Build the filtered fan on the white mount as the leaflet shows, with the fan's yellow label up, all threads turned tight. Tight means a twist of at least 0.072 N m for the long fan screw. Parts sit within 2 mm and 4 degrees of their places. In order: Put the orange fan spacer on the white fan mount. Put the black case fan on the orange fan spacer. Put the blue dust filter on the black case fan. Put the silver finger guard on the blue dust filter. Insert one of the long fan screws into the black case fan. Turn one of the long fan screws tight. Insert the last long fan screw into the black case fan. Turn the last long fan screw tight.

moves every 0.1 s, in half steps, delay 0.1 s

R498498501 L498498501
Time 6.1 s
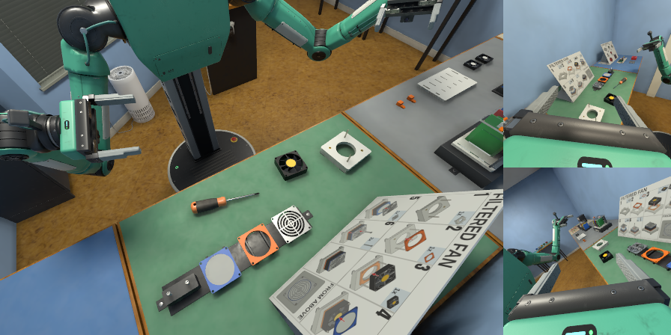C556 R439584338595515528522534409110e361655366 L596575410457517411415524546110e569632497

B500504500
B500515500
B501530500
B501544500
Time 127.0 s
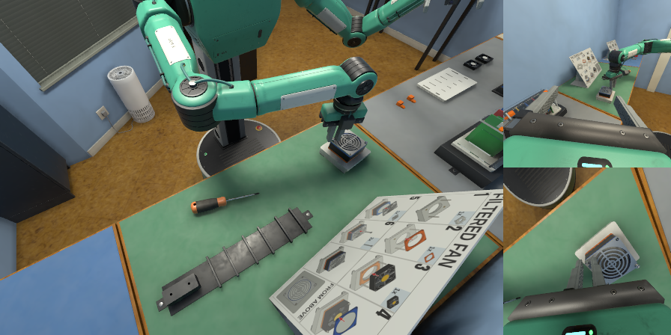C556 R560639369500600499598500522016e469584352 L639575435457517411415524546110e612632522

R498498501500376500500
R498496501500376500500
R498496501500376500500
R498498501500384500484
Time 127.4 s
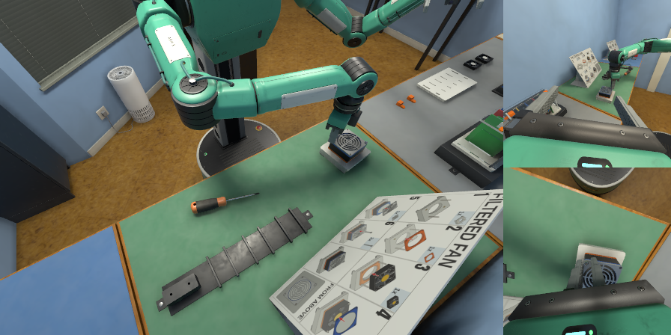C556 R560638369500600500544500590016e469582352 L639575435457517411415524546110e612632522

R498498500500426500500
R498498501500470498500
hold
R498500501500508500500
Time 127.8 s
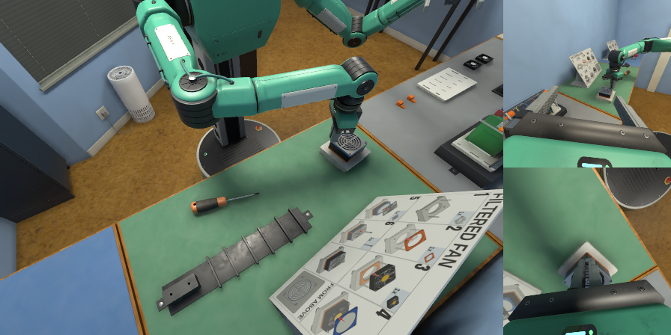C556 R560638369500600500501500600007e469581352 L639575435457517411415524546110e612632522

R498500501500552500500
R498500501500596500500
R498500501500620500500
R498500501500624500500
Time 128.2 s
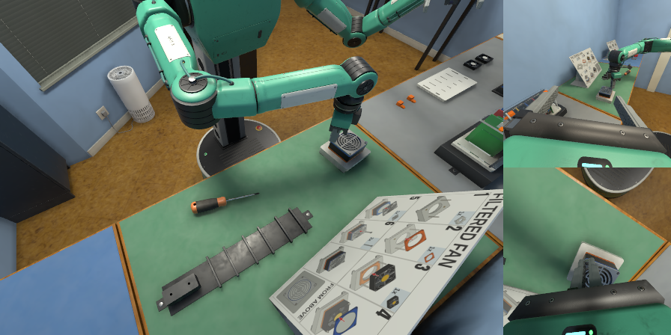C556 R560638369500600500545500589007e469582352 L639575435457517411415524546110e612632522

R498500501500626500500
R498500501500624500500e503520505
R498500501502624500500
R498500501502626499500
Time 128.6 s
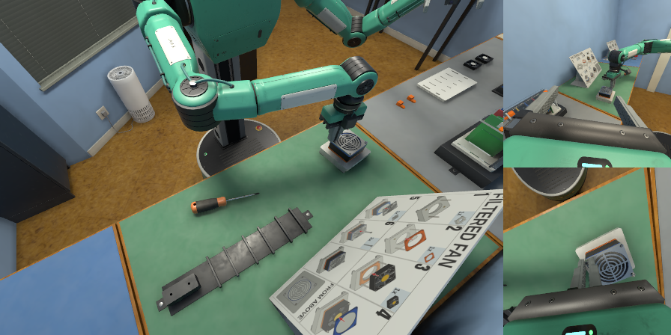C556 R560638369500600499598501520007e469584352 L639575435457517411415524546110e612632522

R498500501500624500500
R498500501500624500500
R498500500500626500500
R498500500500626498500
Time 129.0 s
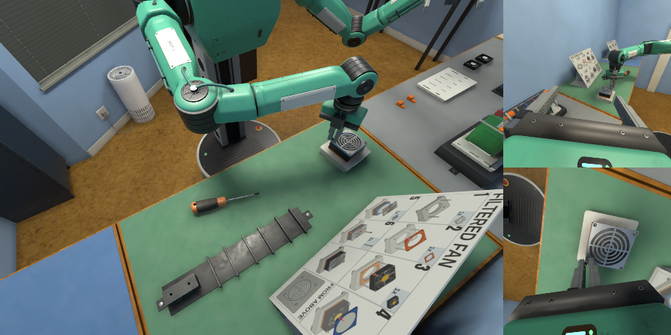C556 R560638369500600499577500437007e469586353 L639575435457517411415524546110e612632522

R498500500500626500500
R498500500500626500500
R498500500500626500500
R498500500500624498500
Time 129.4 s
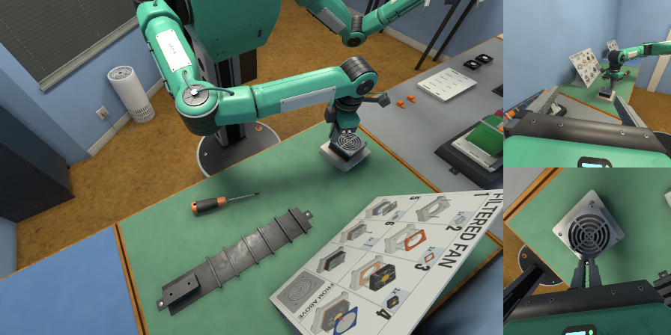C556 R560638369499600499498499400007e469589353 L639575435457517411415524546110e612632522

R498500500500626500500
R498500500500624500500
R498500500500624500500
R498500500500626500500
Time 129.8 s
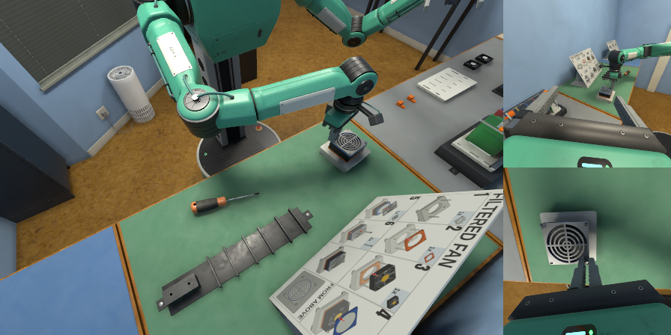C556 R560639370500600500421499439007e469592354 L639575435457517411415524546110e612632522

R498500500500626500500
R496500499500626500500
R496500499500624500500
R496500499500626500500
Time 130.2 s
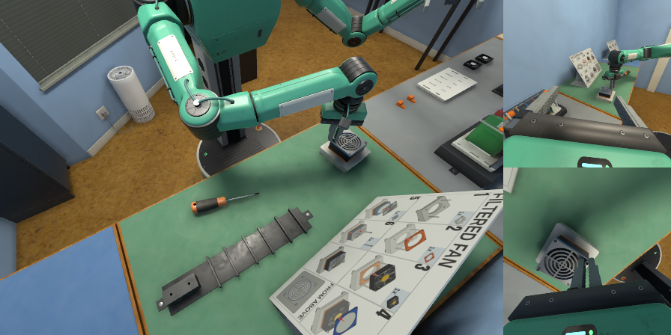C556 R560639370500600500403500524007e469596355 L639575435457517411415524546110e612632522

R496500499500624500500
R496500499502618500500
R496500499500574500500
R496500499500530500510
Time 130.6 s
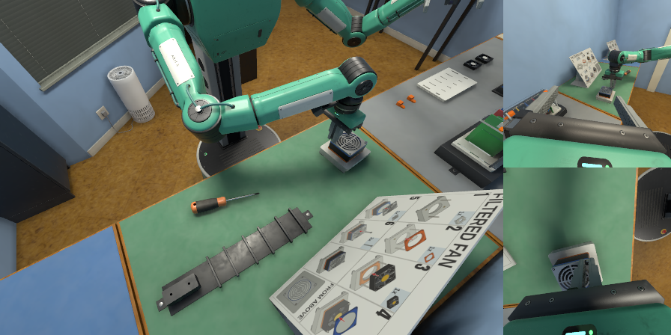C556 R560639370500600500454500589007e470600356 L639575435457517411415524546110e612632522

R496500499500506500509
hold
R498498500
hold
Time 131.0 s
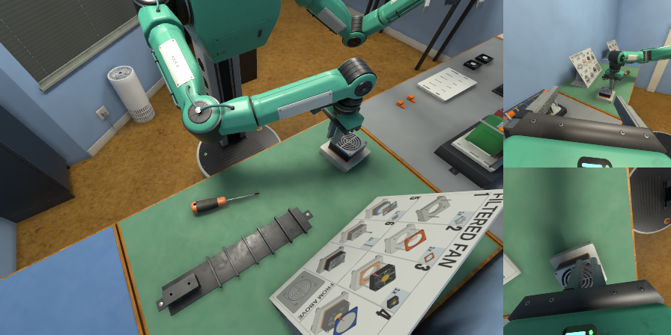C556 R560639369500600500459500591016e470601357 L639575435457517411415524546110e612632522

hold
hold
R498498501500450500500
R498498501500400500500
R498498501500376500500
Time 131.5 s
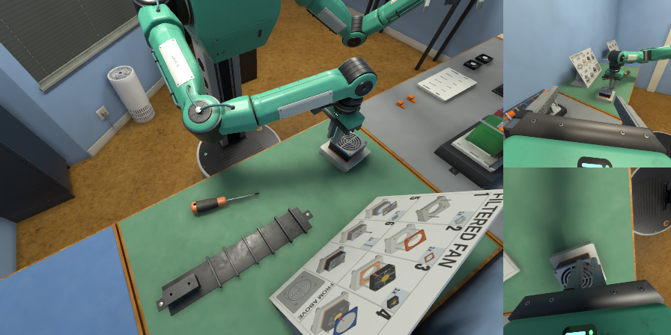C556 R560639369500600500448500586016e470600356 L639575435457517411415524546110e612632522

R498498501499374498500e501484494
R498498501499376498500
R498498501500376500500
R498496501500374500500
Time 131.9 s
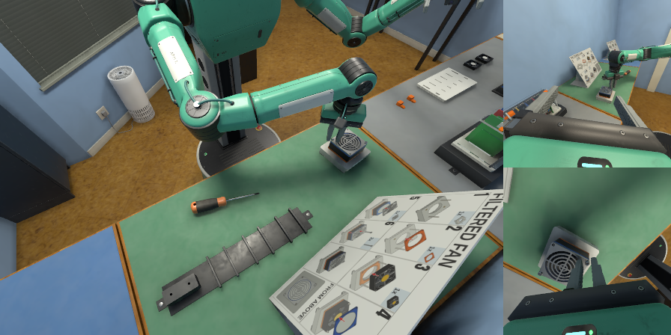C556 R560639369500600500401500513016e469596355 L639575435457517411415524546110e612632522

R498498501500374500500
R498496501499376498500
R498498500499376498500
R498498501500376500500
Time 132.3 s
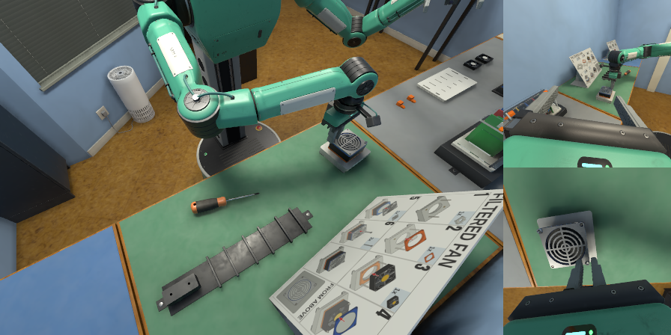C556 R560639370500600499428499430016e469592354 L639575435457517411415524546110e612632522

R498498501500374500500
R498498501500374500500
R496498501500376498500
R498498500500376498500
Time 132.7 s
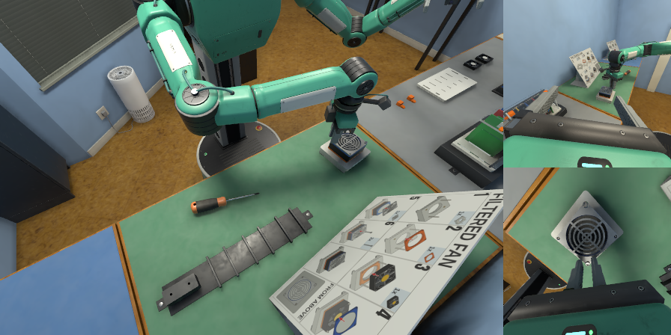C556 R560639370500600500510500401016e469588353 L639575435457517411415524546110e612632522

R498498500500374500500
R498498501498376500500e506494501
R498498501498376500500
R498498501500376500500
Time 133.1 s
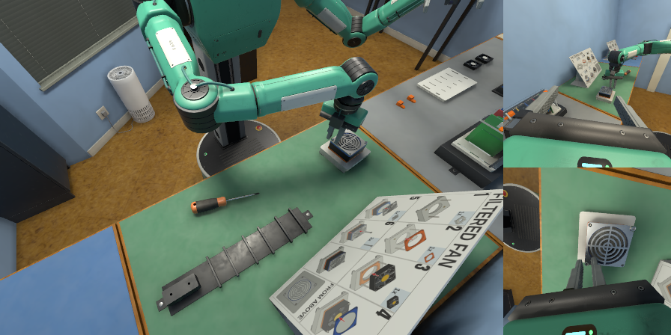C556 R560639370500600499584500446016e469586353 L639575435457517411415524546110e612632522

R498496501500376500500
R498498501500376498500
R498498501500374500500
R498498501500374500500
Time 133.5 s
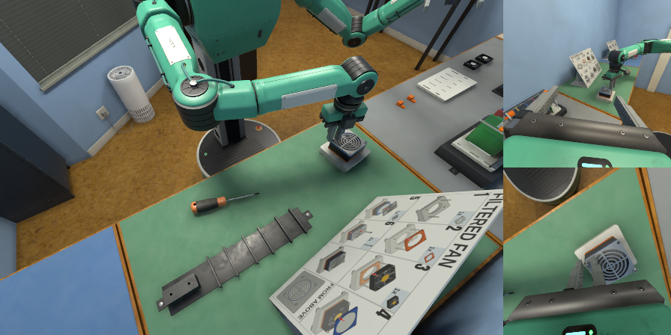C556 R560639370500600500595500531016e469583352 L639575435457517411415524546110e612632522

R498496501500374500500
R496498499500374500500
R496498501498384500484
R498498501500424498500
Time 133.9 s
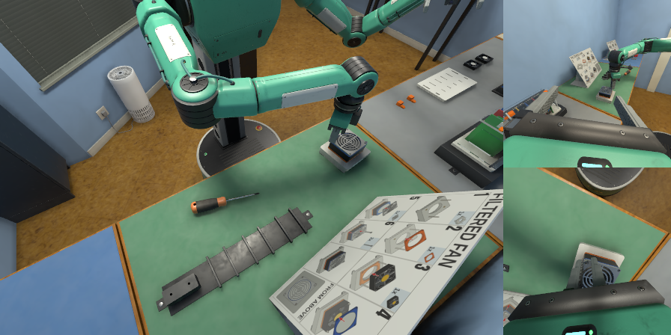C556 R560638370500600500534500594016e469581352 L639575435457517411415524546110e612632522

hold
R498498501500496500500
R498498501500508500500
R498498501500550500500
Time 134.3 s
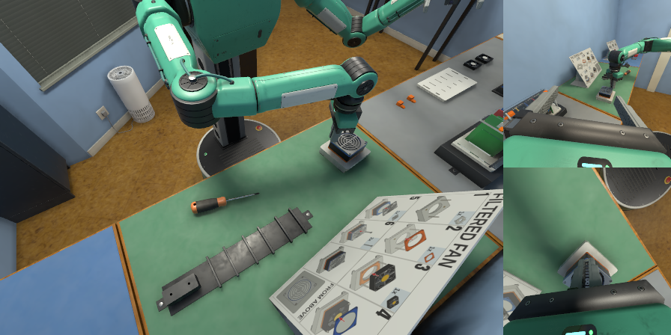C556 R560639369500600500501500600007e469581352 L639575435457517411415524546110e612632522

R498498501500596500500
R498498501500620500500
R500498502500624500500e503520505
R500498502500624500500
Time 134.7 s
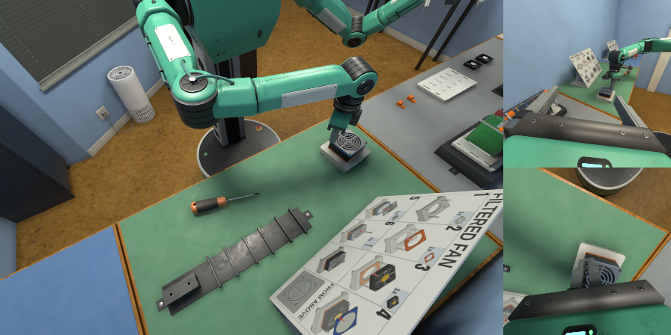C556 R560639369500600499555501583007e469582352 L639575435457517411415524546110e612632522

R498498501500624500500
R498498500500626498500
R498498500500624498500
R498498500500624500500
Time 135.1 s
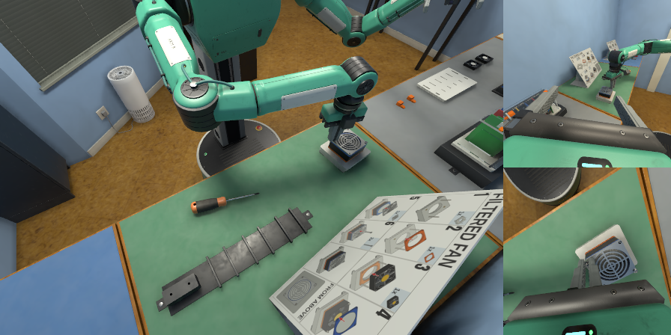C556 R560639370500600500600500509007e469585353 L639575435457517411415524546110e611632522

R498498500500624500500
R500498500500626500500
R500498500500626498500
R500498500500626498500
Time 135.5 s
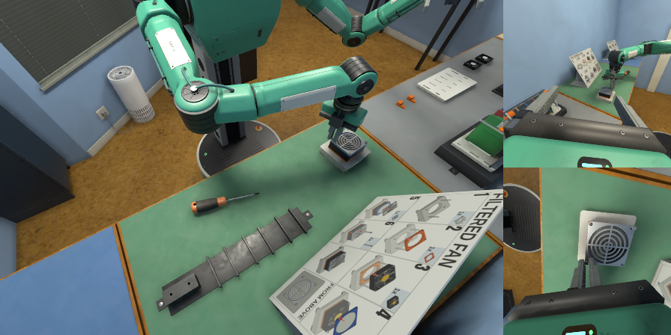C556 R560639370499600500570500428007e469587353 L639575435457517411415524546110e611632522

R498498500500624500500
R498498500500626500500
R498498500500626500500
R498498500500624500500
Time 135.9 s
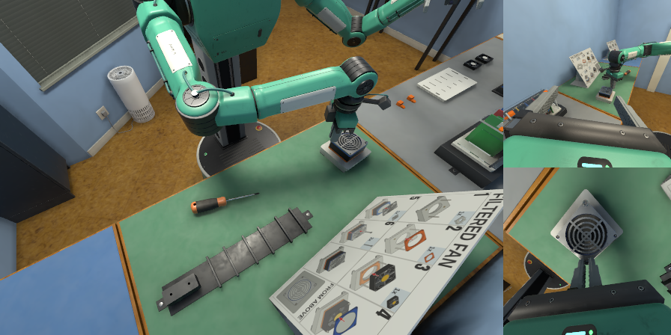C556 R560639370500600500487500401007e469590353 L639575435457517411415524546110e611632522

R498498500500624500500
R498498500500626500500
R498498500500626500500
R496498499500626500500
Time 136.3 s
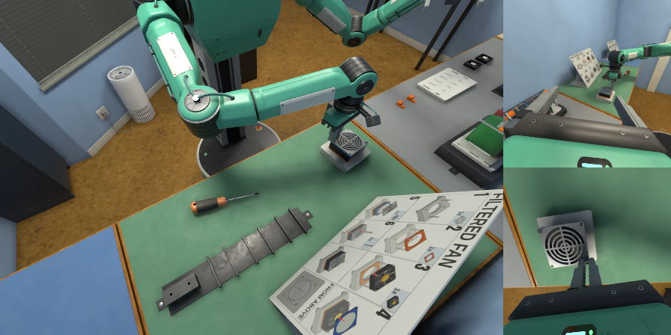C556 R560639370500600500414500448007e469593354 L639575435457517411415524546110e611632522

R496498499500624500500
R496498499500624500500
R496498501500626500500
R496498501502624500500
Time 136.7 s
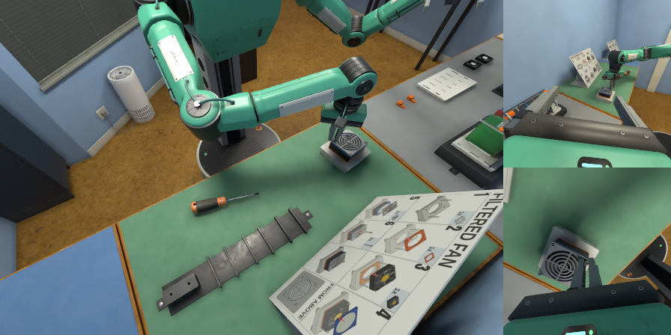C556 R561639370500600499406500535007e469597355 L639575435457517411415524546110e611632522

R498498501502616500500
R498498501502576500500
R498498501500530500510
R496498501500506500509
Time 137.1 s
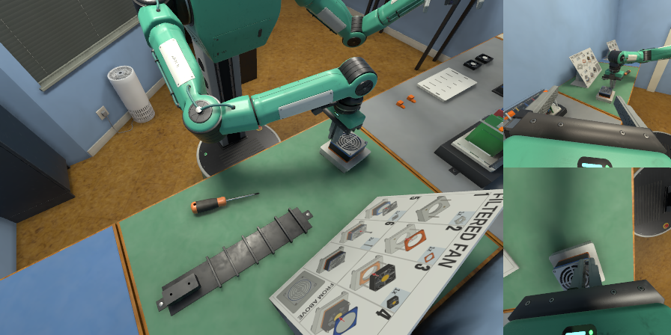C556 R561639370500600500456500590007e470601357 L639575435457517411415524546110e611632522

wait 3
R498498501
hold
hold
R498498501500450500500
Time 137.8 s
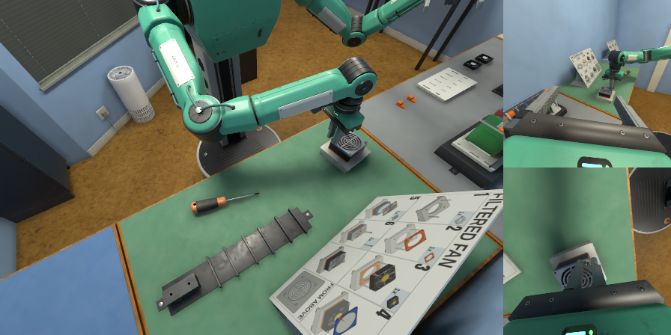C556 R560639370500600500459500591016e470601357 L639575435457517411415524546110e611632522

R498498501500400500500
R498498500500376500500
R498498500498374500500
R498498501500374498500
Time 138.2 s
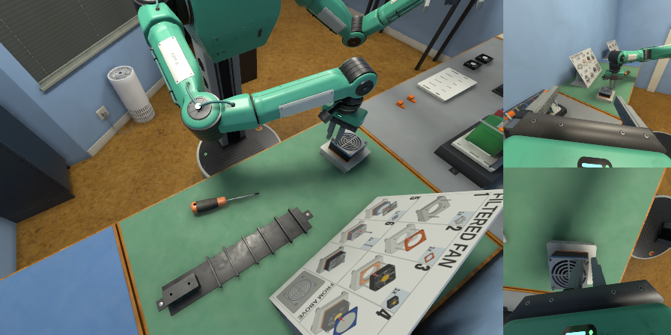C556 R560639370499600500416500555016e470598356 L639575435457517411415524546110e611632522

R498498501500376498500
R498498501500374498500
R498498501498376500500
R498496501498376500500e504490499
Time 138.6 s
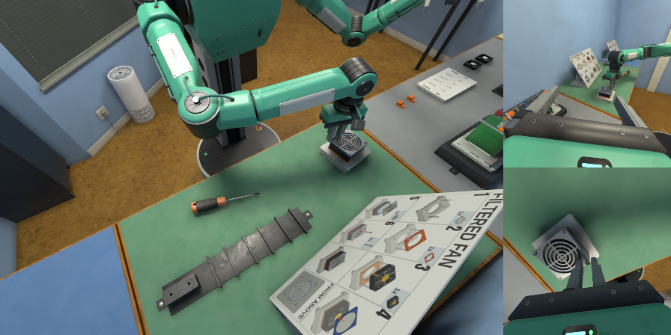C556 R560639370500600500405500468016e469593354 L639575435457517411415524546110e611632522

R498498501498374500500
R498498501500376500500
R498496500500374500500
R498498500500376498500
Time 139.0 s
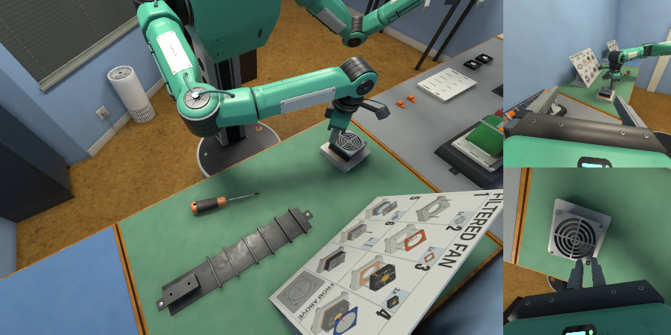C556 R561639370500600499466499406016e469590354 L639575435457517411415524546110e612632522

R498498501500374498500
R496498501500374500500
R498498500500374500500
R498498500500374500500
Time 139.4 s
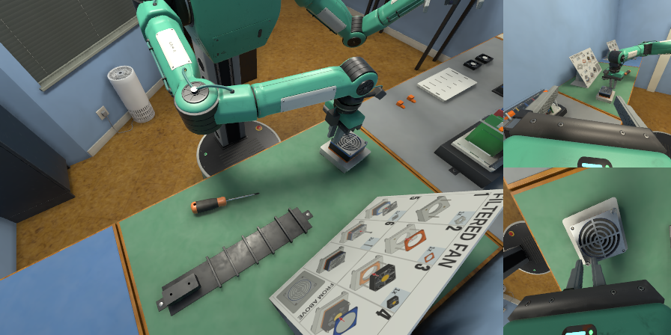C556 R560639370500600500552500415016e469587353 L639575435457517411415524546110e612632522

R498498501500376500500
R496498501500376498500
R496498501500376498500
R498498501498374500500
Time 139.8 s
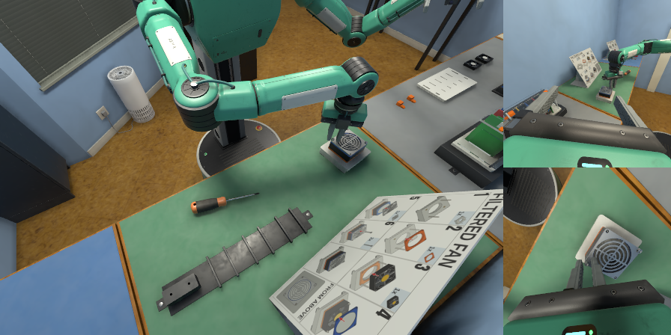C556 R561639370500600500599500488016e469584352 L639575435457517411415524546110e612632522

R498498501498374500500
R498498501500376500500
R498498500500376500500e504498501
R498498500500376500500
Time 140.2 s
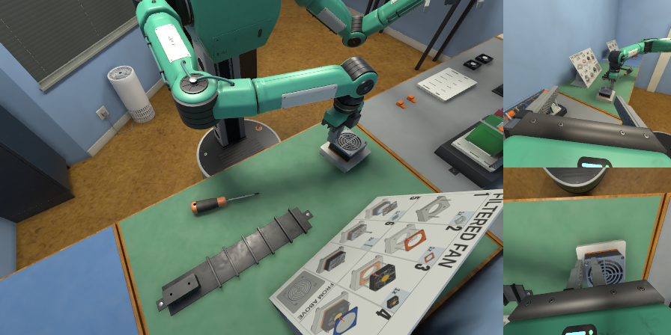C556 R560639370500600500571500570016e469582352 L639575435457517411415524546110e612632522

R498498501500384500484
R498496501500424500500
hold
R498498501500494498500
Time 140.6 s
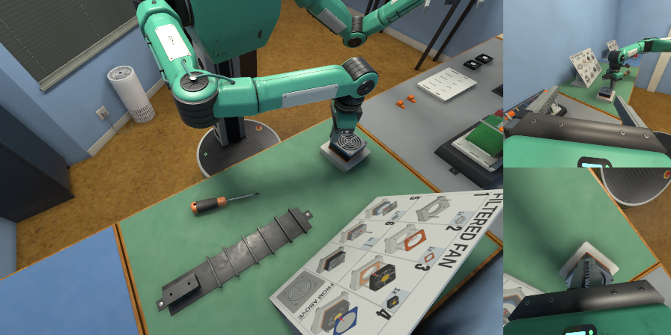C556 R561639369499600500504500600008e470581352 L639575435457517411415524546110e612632522

R498498501500508498500
R498498501500550500500
R498498501500596500500
R498498501500620500500
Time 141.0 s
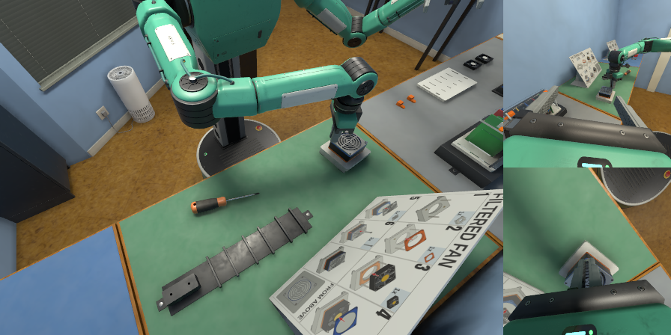C556 R561639369500600500515500599007e469581352 L639575435457517411415524546110e612632522

R498498501500626500500
R498498501502626500500
R498498501502624500500
R498498501500624500500
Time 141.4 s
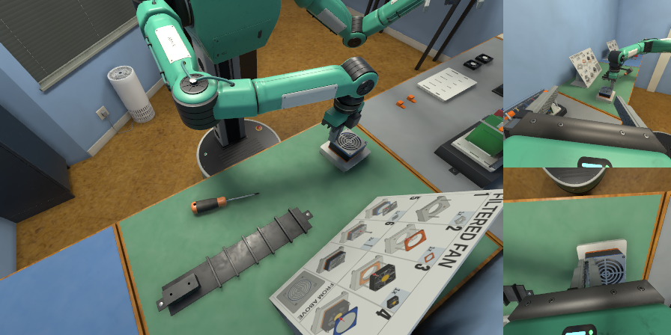C556 R560639369500600500586501552007e469583352 L639575435457517411415524546110e612632522

R498498501500626500500e503520505
R500498502500624500500
R500498500500624500500
R498498500500626500500
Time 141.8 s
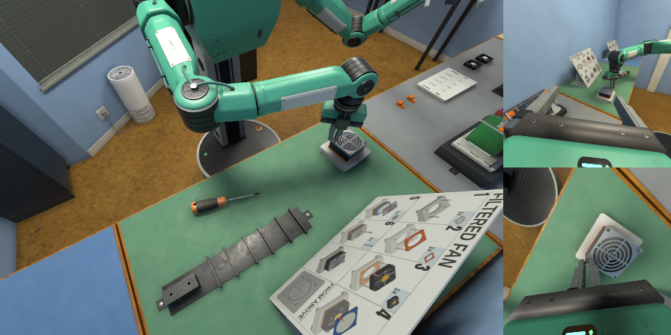C556 R560639370499600500594501466007e469586353 L639575435457517411415524546110e612632522

R498498500500626498500
R498498500500624500500
R498498500500626500500
R498498500500624500500
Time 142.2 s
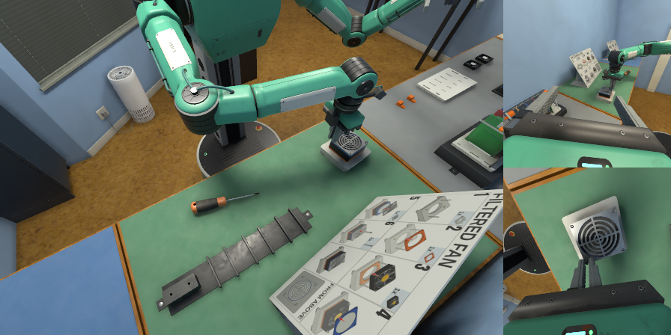C556 R560639370500600500531500405007e469588353 L639575435457517411415524546110e612632522

R498498500500624500500
R498498500500624500500
R498498500500626500500
R498498500500626500500
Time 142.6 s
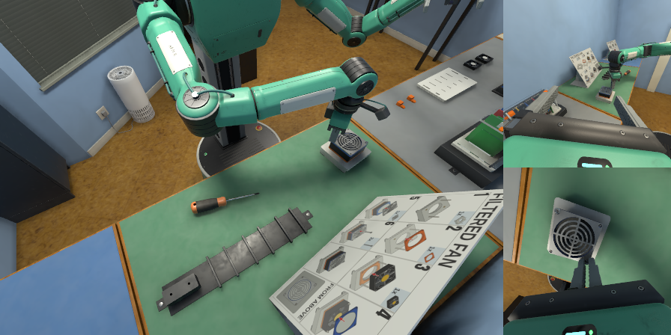C556 R560639370500600500446500416007e469591354 L639575435457517411415524546110e612632522

R498498500500624500500
R498498500500624500500
R498498500500626500500
R496498499500624500500
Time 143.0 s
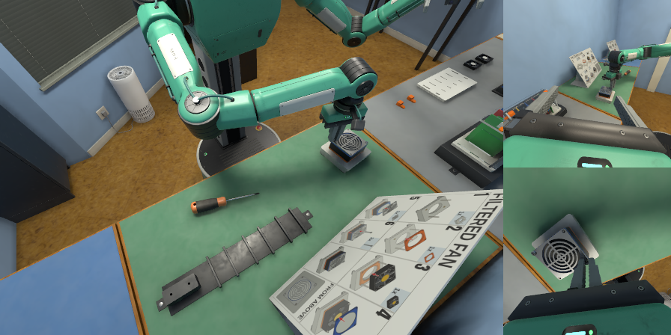C556 R561639370500600500400500491007e469594354 L639575435457517411415524546110e612632522

R496498499500624502500
R496498501501624502500
R496498501502618500500
R496498501500576500500
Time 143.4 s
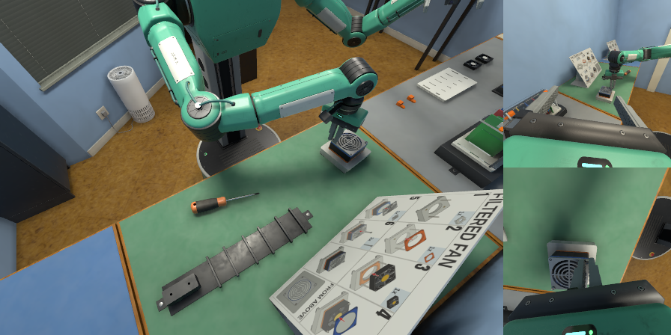C556 R561639369500600499430500572007e470598356 L639575435457517411415524546110e612632522

R496498501500530500510
R496498501500506500509
hold
hold
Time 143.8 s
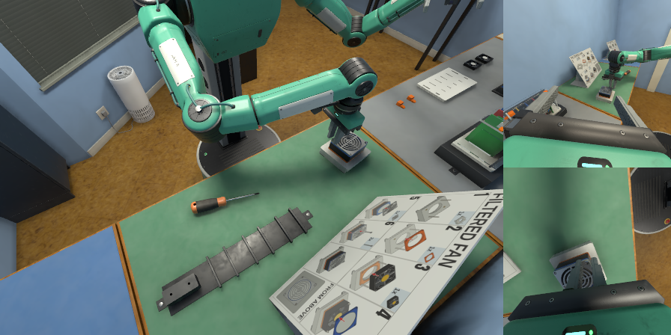C556 R560639369500600500458500591017e470600356 L639575435457517411415524546110e612632522

hold
hold
R498498501500450500500
R498498501500400500500
R498498501500378500500e501486496
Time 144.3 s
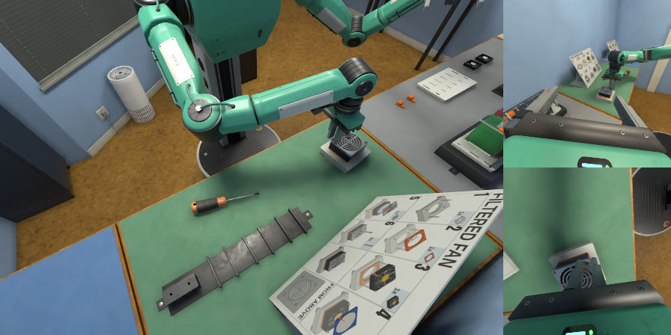C556 R560639370500600500447500585016e470599356 L639575435457517411415524546110e612632522

R498498501500374500500
R498498501499374498500
R498496500499376498500
R498498501500374500500
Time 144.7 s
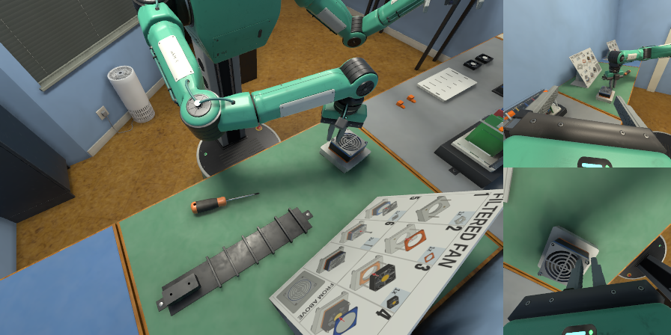C556 R561639369500600500401500513016e470595355 L639575435457517411415524546110e612632522

R498500501500376500500
R498498501500374498500
R498498501500374498500
R498498501498374500500
